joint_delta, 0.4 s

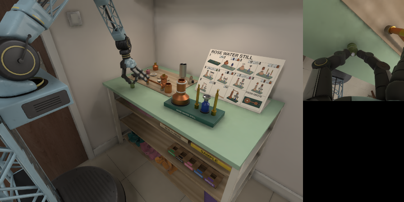R joints -17 47 1 104 -15 28 91, 694 174 807, 5 -9 -99, 50 -86 11, 16, tips 0 -21 176, 30 123 158, 0 18 178, -30 124 157. Torso joints 520. Base. Camera 16 -708 1285, 60 61 -52, 69 -73 -5

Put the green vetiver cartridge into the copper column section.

R499501499500500500501484t500504500i500502499m500493499r500500500 B500500500
